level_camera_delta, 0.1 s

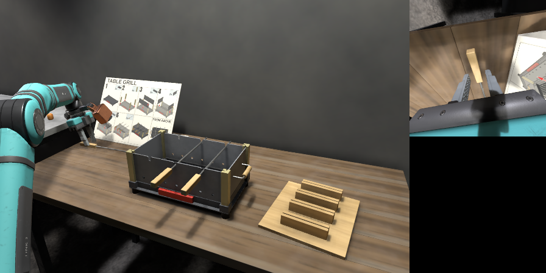R -523 517 1177, 28 96 -10, 34 0 94, 35. Base. Camera 546, -1 39 92, 100 2 0

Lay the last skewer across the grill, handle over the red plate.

R500510499 B500500500
